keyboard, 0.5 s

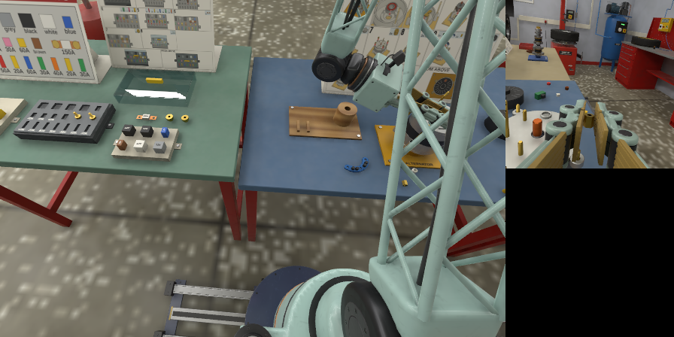R 511 441 434, 89 24 -38, -40 0 -92, 13. Base. Camera 1443, 0 85 53, 100 0 0

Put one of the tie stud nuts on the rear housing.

> a21 f14 w17 k5 l10 x13
